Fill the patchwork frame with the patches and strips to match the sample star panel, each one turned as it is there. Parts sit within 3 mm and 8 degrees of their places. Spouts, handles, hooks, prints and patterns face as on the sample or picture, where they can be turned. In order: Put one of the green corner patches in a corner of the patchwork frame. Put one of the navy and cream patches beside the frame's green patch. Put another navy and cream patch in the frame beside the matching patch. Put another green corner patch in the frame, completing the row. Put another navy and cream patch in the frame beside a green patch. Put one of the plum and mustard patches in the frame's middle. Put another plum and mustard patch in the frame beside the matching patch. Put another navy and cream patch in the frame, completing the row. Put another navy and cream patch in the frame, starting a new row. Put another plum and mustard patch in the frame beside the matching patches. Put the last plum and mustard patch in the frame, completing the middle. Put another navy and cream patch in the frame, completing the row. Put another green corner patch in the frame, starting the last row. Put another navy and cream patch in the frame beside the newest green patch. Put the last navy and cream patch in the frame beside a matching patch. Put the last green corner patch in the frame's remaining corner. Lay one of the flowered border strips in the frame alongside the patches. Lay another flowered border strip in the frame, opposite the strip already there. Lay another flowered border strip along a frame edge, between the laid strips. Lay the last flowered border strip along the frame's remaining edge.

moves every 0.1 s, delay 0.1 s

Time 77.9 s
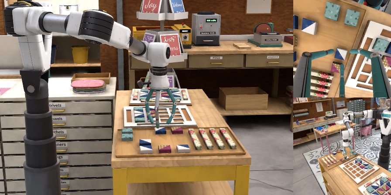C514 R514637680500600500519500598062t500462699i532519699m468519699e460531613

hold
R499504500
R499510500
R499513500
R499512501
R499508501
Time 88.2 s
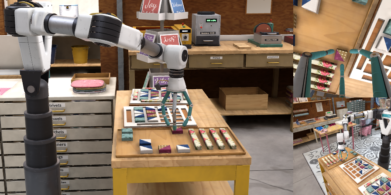C514 R531640680500600500516500599061t500463699i532518699m468519699e466536623

R499505500t500502500i498499500m502499500
R499502501t500504500i496498500m504498500
R499499501t500504500m504497500
Rt500504500i496498500m504497500
Rt500504500i496498500m504498500
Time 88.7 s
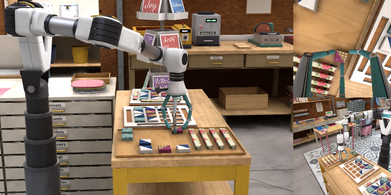C514 R531642680500600500516500599053t500467699i528517699m472516700e466537623

Rt500502500
R499497501t500504499i493496498m507496498
R499490501t500504499
R499483501t500506499i492495498m508496498e500488499
R499476502i493496499e500487498
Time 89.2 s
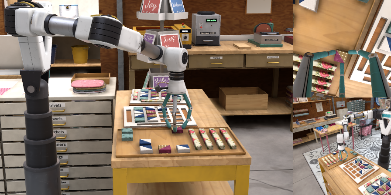C514 R531640680500600500516500599049t500469699i527516699m474515699e466535622

R498473504e500487498
R496477512e503490504
R496481522
R493487538500501500500
R490493550
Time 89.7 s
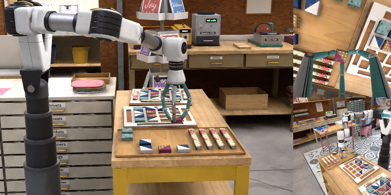C514 R530631686500600500517500599049t500469699i527516700m474515699e467530625

R488496560
R488498564e517501539
R488498566500501500500
R488499565
R487499565500501500500
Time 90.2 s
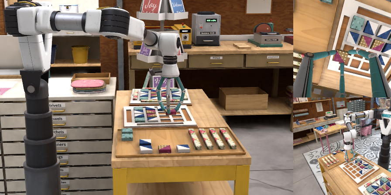C514 R525630713500600500518500598049t500469699i527516700m474515699e474531641

R487500564500501500500e511506546
R488502561e509505547
R490505556i492495498m506495499e506507543
R491507544e504509535
R493509530501501499500e503509525
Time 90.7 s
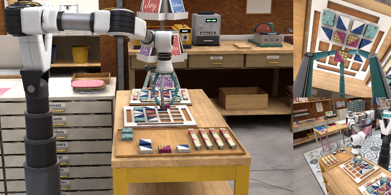C514 R520632738500600500519501598049t500469699i527516699m473515699e477534661

R496510516
R498511507t500505499m508497498
R499510502
R500509501500500500500
R499507501
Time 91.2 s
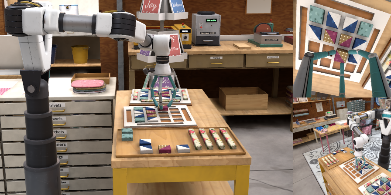C514 R519637742500600500520500598049t500469699i527516699m474515699e477536664

R499505501
hold
hold
hold
R499503501
R500506501499501500500
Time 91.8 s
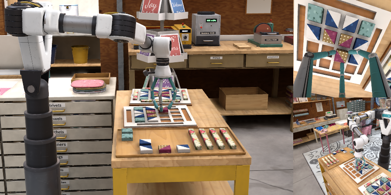C514 R519638742500600500520500598049t500469699i527516699m474515699e477538665

R500506502i492496498m506496498
R501504502
R499502501
R498501499
hold
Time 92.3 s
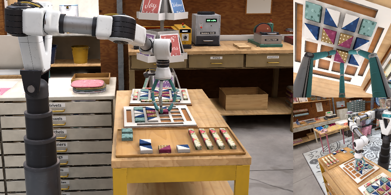C514 R519640742500600499521501598049t500469699i527516699m473515699e477539666

R499500500
R500499501
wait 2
R499499501
hold
R499500501t500504500i494496499m505497500
R499501501t500501500i498499500m502499500
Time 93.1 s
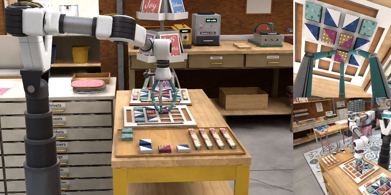C514 R519641742500600499521501598049t500469699i527516699m473515699e477539666

R499502501t500499500i501500500m499500500
R499502501i501501500m499501500
Rt500498500i502501500m498501500
R499499501
R499496501
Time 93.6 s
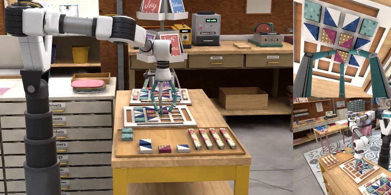C514 R519642742500600499521501598054t500467699i529517700m471516699e477540666

R499490501
R499484500t500499500m499501500
R499478499500499500500
R499475496500496500500t500497500i502501500m498502500
R499478486500490500500t500497500i503501500m497502500e500485485
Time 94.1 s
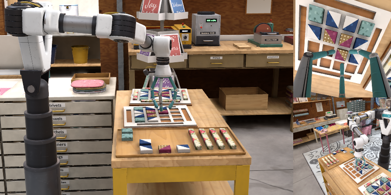C514 R519635742500600500519500598057t500465699i530518700m470517699e477536664

R498483473500484500500e498486473
R498489457500479500500e495488459
R497493445500477500500e492491450
R496496438500477500500e489494446
R497497435500477501500e485494445
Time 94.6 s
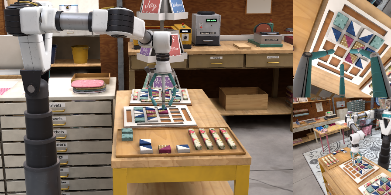C514 R519630723501600500490500599061t500463699i532518700m468519699e475531646

R496498435500477501500e482495446
R497498435499476500500e480494449
R496499436499476500500
R496499436499477500500
R497499436500477501500
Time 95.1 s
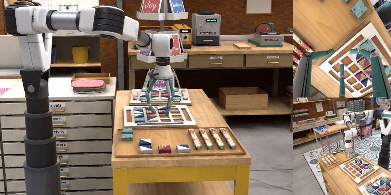C514 R518630694500600500456500590061t500463699i532518700m468519699e467529623

R497499435500477500500e473497457
R497499435499476500500e472496460
R496499436499476500500e471497462
R497498436499476500500e470498465
R496498436500477500500e470499467
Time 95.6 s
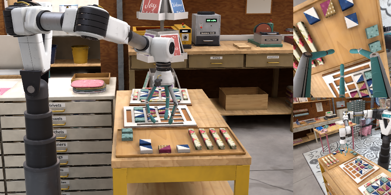C514 R517630665500600500427500569061t500463699i532518700m468519699e454527605

R496498435500477500500e469498469
R496501436499477500500
R497502437499476500500
R497505440499476500500
R497508451500478500500
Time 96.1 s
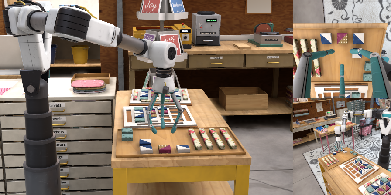C514 R517631637500600500408500539061t500463699i532518700m468519699e442528593

R498509464500480500500
R499510480499486500500
R499509491e500501500
R499508498e503501502
R499505500
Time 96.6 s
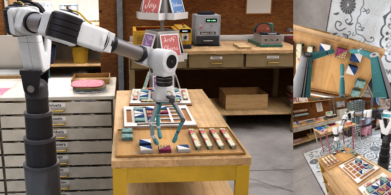C514 R516636627500600500402500521061t500463699i532518700m468519699e439529591

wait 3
R499499502
hold
hold
R499499503
hold
hold
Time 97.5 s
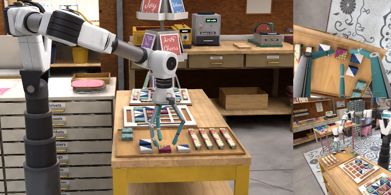C514 R516637627500600499402500521061t500463699i532518700m468519699e439529591

R499498501
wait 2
R499504501
R499509500
R499513500500499500500
R499512500
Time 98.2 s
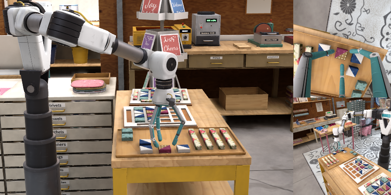C514 R516639627500600499402500521061t500463699i532518700m468519699e439531591

R499508501
R499504501t500503500i498499500m502499500
Rt500505500i496498500m504498500
R499499501t500505500i496498500
Rt500505500i496498500m504497500
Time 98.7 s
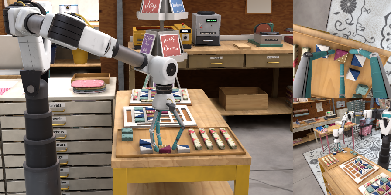C514 R516642627500600500402500520055t500467699i529517700m470517699e440532592

Rt500501500i499500500m501500500
Rt500504499i494496499m505497499
R499496501t500505498i492495498m507496498
R499490501t500506499i492495498m507496498
R499483501
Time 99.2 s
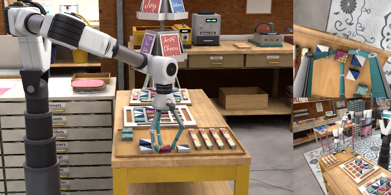C514 R516641627500600500402500520049t500470699i527516699m473515699e440532591

R499476502500502500500
R499473505500504500500
R500476512500510500500i493495498
R500482521500516500500e507492505
R501487535500521500500
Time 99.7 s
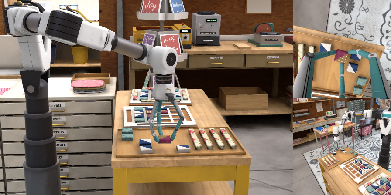C514 R516632630500600500405500530049t500470699i527516699m473515699e439528591

R501491547500523500500
R501495556500523500500
R502498560500523500500e527501523
R502499562500523500500e528500526
R502499562500523500500e528499528
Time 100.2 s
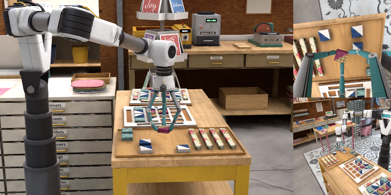C514 R517630653500600500421500561049t500470699i527516699m473515699e449527600

R502498562500524500500
R501500562501524500500
R502500562501524500500
R502499561500523500500e526505535
R502498562500523500500e525502537
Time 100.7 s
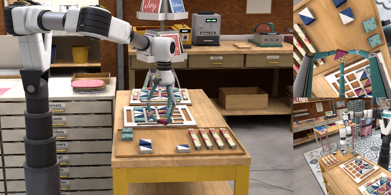C514 R518630680500600500447500585049t500470699i527516699m473515699e461528614

R501498562500523500500e524502539
R502498562500524499500e523502542
R502499561500524499500
R502500562500523499500
R502501561501523500500
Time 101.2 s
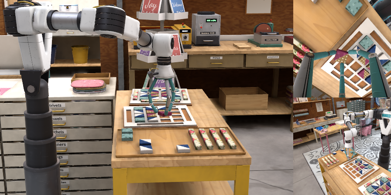C514 R519630706500600499480501598049t500470699i527516699m473515699e471529633

R501502558501523500500
R501504552500523500500e512508542
R500507541500522499500e509507535
R501508529500520499500e506507526
R500510515501514499500e503509513
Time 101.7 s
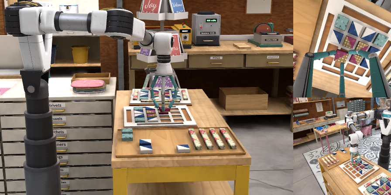C514 R520633727500600500513500599049t500470699i527516699m473515699e476533651

R500511507e501508506
R499511502m507498499e501508504
R499509501500500500500
R498507501
R499504501
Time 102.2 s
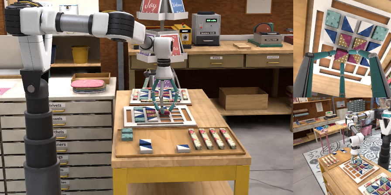C514 R520637729500600500519500598049t500470699i527516699m473516699e476535653

R499502501
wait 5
R499499500
Ri492496498m506496499
hold
hold
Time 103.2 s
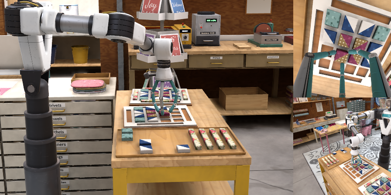C514 R520638728500600500519500598049t500470699i527516699m473516699e476536652

hold
R499502500
R500504499
R500505500
R500504501
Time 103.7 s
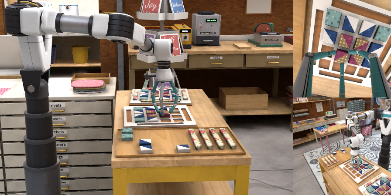C514 R520639728500600500519500598049t500470699i527516699m473516699e476537652

R499502501
R498501500
hold
hold
hold
